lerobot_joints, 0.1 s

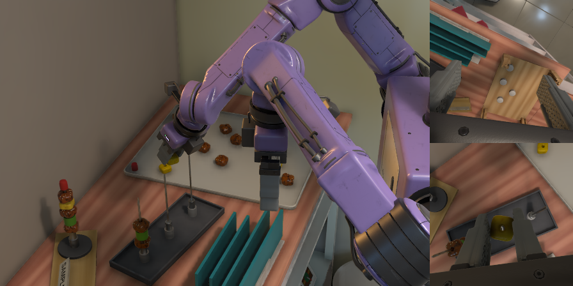R joints 148 -1 26 99 -42 -60 -62, 571 -156 228, 40 -36 -84, -66 -75 1, 29. L joints 152 49 70 116 94 124 -159, 342 165 402, 0 0 -100, 0 100 0, 94. Torso joints 819. Base. Camera 313 1070 1089, 11 -82 -56, -99 -11 -3
{"right_j1.pos": 147.8, "right_j2.pos": -0.8, "right_j3.pos": 26.4, "right_j4.pos": 99.1, "right_j5.pos": -42.3, "right_j6.pos": -60.5, "right_j7.pos": -62.4, "right_grip.pos": 31, "left_j1.pos": 151.8, "left_j2.pos": 49.3, "left_j3.pos": 69.9, "left_j4.pos": 116.0, "left_j5.pos": 93.9, "left_j6.pos": 123.7, "left_j7.pos": -159.4, "left_grip.pos": 100, "t1.pos": 818.5, "forward.pos": 0.0, "left.pos": 0.0, "turn_left.pos": 0.0}

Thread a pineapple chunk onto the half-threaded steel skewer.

{"right_j1.pos": 140.3, "right_j2.pos": -5.3, "right_j3.pos": 30.9, "right_j4.pos": 87.6, "right_j5.pos": -43.0, "right_j6.pos": -61.1, "right_j7.pos": -68.5, "right_grip.pos": 28, "left_j1.pos": 151.8, "left_j2.pos": 49.3, "left_j3.pos": 69.9, "left_j4.pos": 116.0, "left_j5.pos": 93.9, "left_j6.pos": 123.7, "left_j7.pos": -159.5, "left_grip.pos": 100, "t1.pos": 818.5, "forward.pos": -0.1, "left.pos": 0.0, "turn_left.pos": 0.0}
